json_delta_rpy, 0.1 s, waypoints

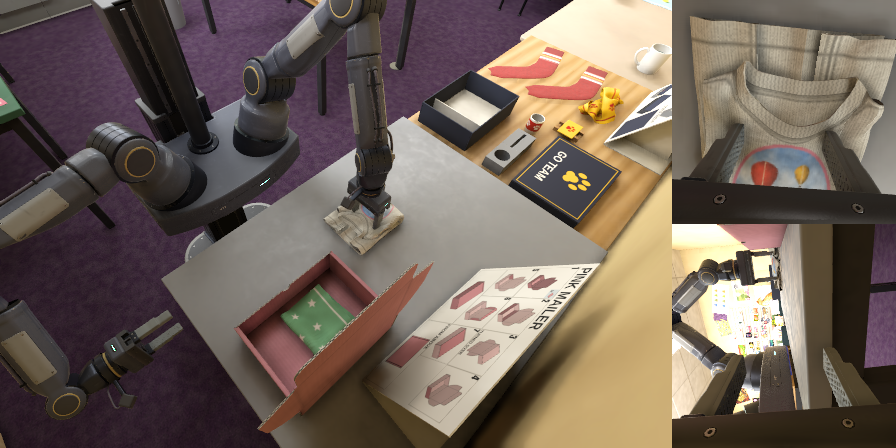R 354 -341 24, 0 100 -5, 0 -5 -100, 69. L 445 203 22, 0 0 -100, -100 0 0, 70. Base. Camera 789 -251 832, -39 39 -83, 68 73 2

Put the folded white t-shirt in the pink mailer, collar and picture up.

{"right": {"position": {"x": -0.7, "y": -0.1, "z": -0.1}, "rotation": {"roll": -0.7, "pitch": 0.1, "yaw": 0.1}}, "left": {"position": {"x": -3.1, "y": -2.5, "z": -0.6}, "rotation": {"roll": 0.0, "pitch": 0.0, "yaw": 0.1}}, "base": {"forward": -0.4, "left": -0.1, "turn_left": 0.0}}
